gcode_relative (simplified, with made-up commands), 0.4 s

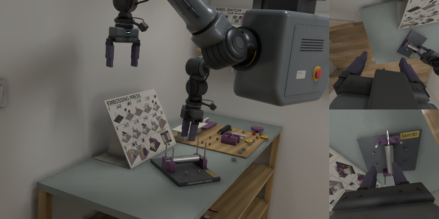R 386 -3 999, 6 4 -100, -98 21 -5, 44. L 432 316 1299, 0 0 -100, 0 -100 0, 94. Base. Camera -666 1095 1459, 72 -65 -23, -66 -75 8

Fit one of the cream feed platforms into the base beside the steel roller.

T1 G91 G1 X63.9 Y-93.5 Z9.9 A8.0 B-18.6 C13.7 S38.4
